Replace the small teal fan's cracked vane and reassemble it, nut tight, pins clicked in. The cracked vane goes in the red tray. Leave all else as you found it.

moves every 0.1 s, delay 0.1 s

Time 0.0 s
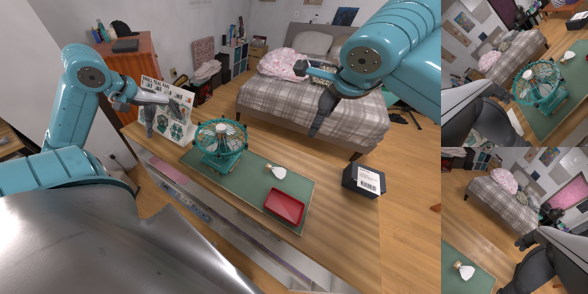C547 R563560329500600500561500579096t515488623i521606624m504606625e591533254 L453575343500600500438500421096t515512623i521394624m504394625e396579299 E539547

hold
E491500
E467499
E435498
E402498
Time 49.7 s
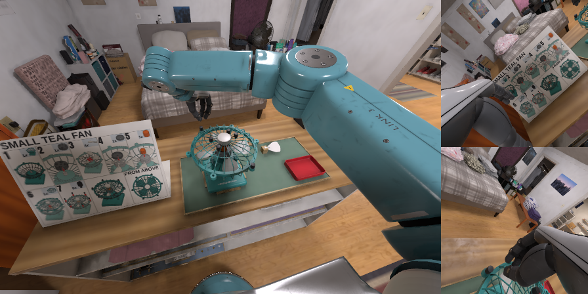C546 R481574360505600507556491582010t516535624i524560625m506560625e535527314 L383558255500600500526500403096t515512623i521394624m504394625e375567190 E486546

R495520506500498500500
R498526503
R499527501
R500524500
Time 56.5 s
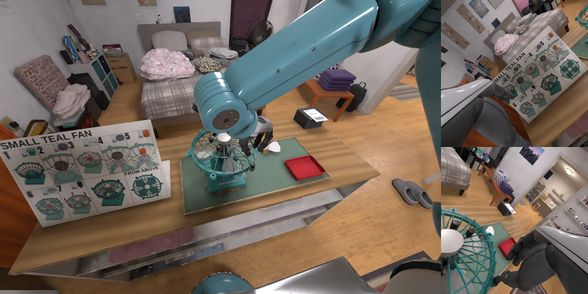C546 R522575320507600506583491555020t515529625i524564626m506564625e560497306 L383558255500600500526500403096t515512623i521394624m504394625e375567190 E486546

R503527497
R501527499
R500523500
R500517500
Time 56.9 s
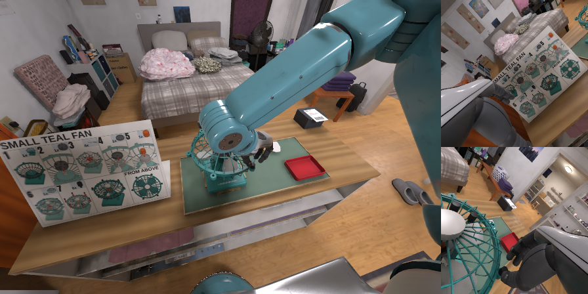C546 R523586318508600505583491554020t515529625i524564626m506564625e558502309 L383558255500600500526500403096t515512623i521394624m504394625e375567190 E486546

R500509500
hold
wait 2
R499499500
R498499499
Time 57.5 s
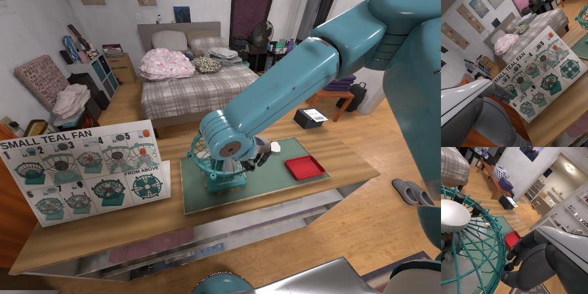C546 R523589319508600505583491554020t515529625i524564626m506564625e557505311 L383558255500600500526500403096t515512623i521394624m504394625e375567190 E486546

hold
hold
hold
Rt500506500i500495500m500496501
hold
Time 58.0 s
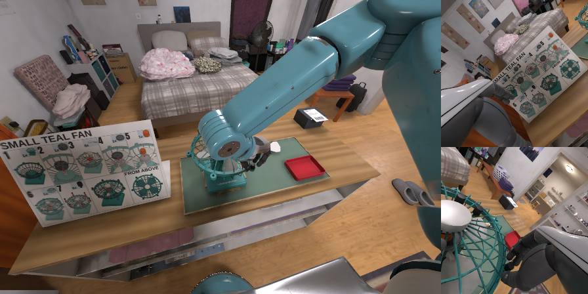C546 R523589318508600505583491554020t515529625i524564626m506564625e556505310 L383558255500600500526500403096t515512623i521394624m504394625e375567190 E486546

Ri500494500m501495500
Rt500505500i500494500m501494500
Rt500505500i500494500m500494500
Rt500502500i500498500m500499500
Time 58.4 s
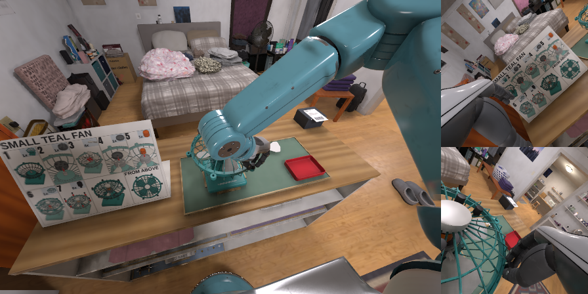C546 R523589318508600505583491554009t515535625i524558626m507559626e556505310 L383558255500600500526500403096t515512623i521394624m504394625e375567190 E486546

Rt500506497i499497498m499497497
Rt501513495i498494497m499495496
Rt502516494i498492497m499493496
Ri498492497
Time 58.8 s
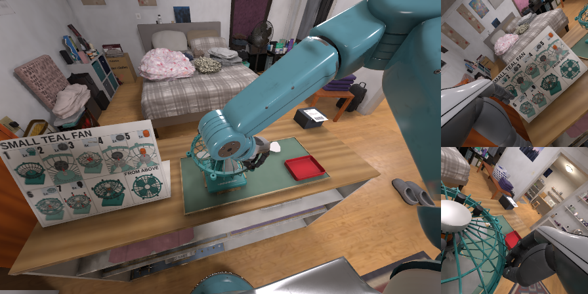C546 R523589318508600505583491554006t515536624i524557626m506558625e556505310 L383558255500600500526500403096t515512623i521394624m504394625e375567190 E486546

R500497500
R500493500t501512496i499493497m500495498
R500487500t501510497i499494498
R500480499t501512496i499493498
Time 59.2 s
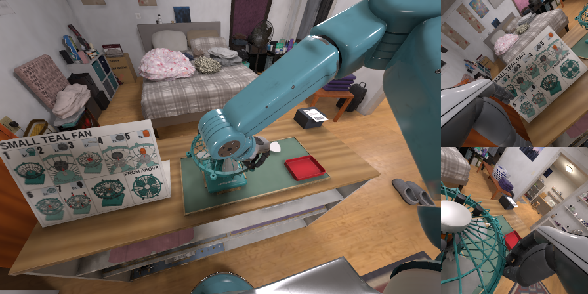C546 R523589318508600505583491554005t515537624i524556625m506557625e557504310 L383558255500600500526500403096t515512623i521394624m504394625e375567190 E486546

R498477501t501514495i498493497m500494497
R496478505t501510497i498495498m500496498
R490482512e499491495
R483490520e489497498
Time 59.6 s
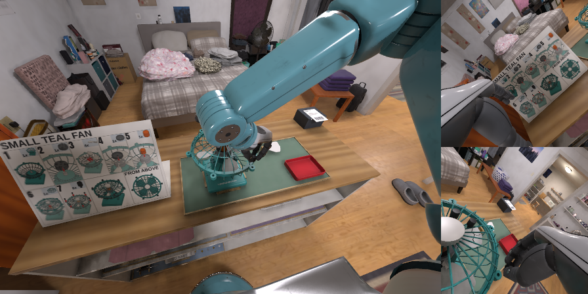C546 R522580319508600505583491554005t515537624i524556625m506557625e559500308 L383558255500600500526500403096t515512623i521394624m504394625e375567190 E486546

R477497526i499494498
R475500530t501511496
R478501526t501513496i499493498m500495498
R486504516t501514495m500494498
